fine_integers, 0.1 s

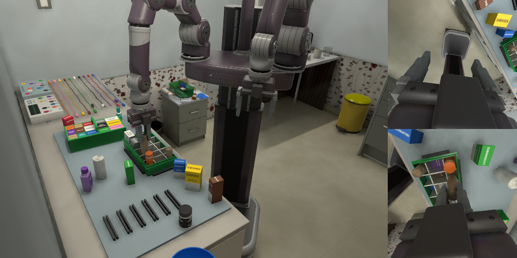R 375 -291 151, 0 1 -100, 77 -64 0, 22. L 336 100 299, 0 0 -100, 0 -100 0, 94. Base. Camera 1185 134 718, -83 -24 -50, -28 96 2
37548,-29078,15102,-28412,-13304,-94,2176,33586,10017,29866,-31401,3,26,9400,0,0,0

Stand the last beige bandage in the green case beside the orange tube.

37625,-29056,13493,-28434,-13321,-136,2143,33573,10015,29867,-31407,2,48,9400,12,11,0
